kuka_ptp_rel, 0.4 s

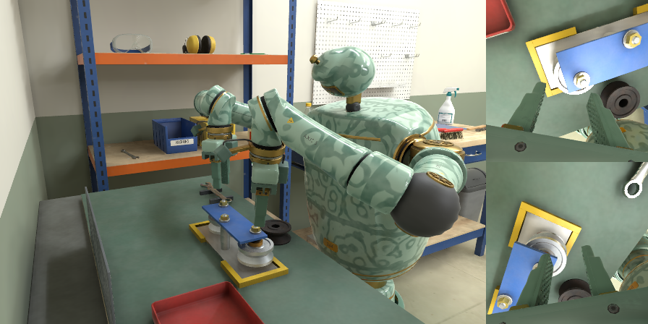R joints 121 36 -89 112 -109 115 92, 442 -128 143, -1 2 -100, -80 -60 0, 36. L joints 104 37 -68 107 148 -128 -91, 472 127 155, -1 -17 -99, -50 -85 15, 51. Torso joints 235. Base. Camera 822 716 446, -45 -85 -26, -88 47 0

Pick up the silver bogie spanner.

R: PTP_REL {A1 -0.78, A2 18.81, A3 -0.38, A4 12.66, A5 -2.86, A6 1.85, A7 10.48}
R: GRIP(43.9)
L: PTP_REL {A1 0.55, A2 13.02, A3 -2.44, A4 -1.90, A5 -0.07, A6 11.11, A7 21.67}
L: GRIP(74.7)
